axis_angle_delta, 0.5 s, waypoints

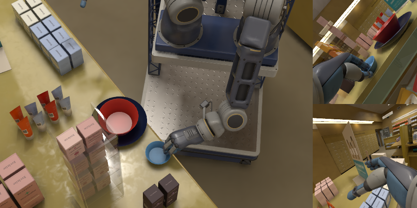R 398 -448 285, 82 -48 -32, -46 -88 15, 81, tips 13 -10 103, 18 89 104, 3 90 105, -11 90 102. L 711 -116 20, 25 -43 -87, -43 75 -50, 0, tips 13 -31 105, 20 -44 106, 6 -44 106, -9 -34 55. Camera 1332 -90 1420, -48 -5 -88, -14 99 2

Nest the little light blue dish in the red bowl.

right position: 0.0 0.0 0.0; rotation: 0.05 -1.00 -0.06 0.1
left position: -0.1 -0.2 2.0; rotation: 0.29 0.72 -0.63 0.4; gripper: 0.0; thumb: 0.1 -1.2 -0.4; index: -0.2 0.6 -0.2; middle: -0.1 0.5 -0.3; ring: 0.0 0.0 -0.3
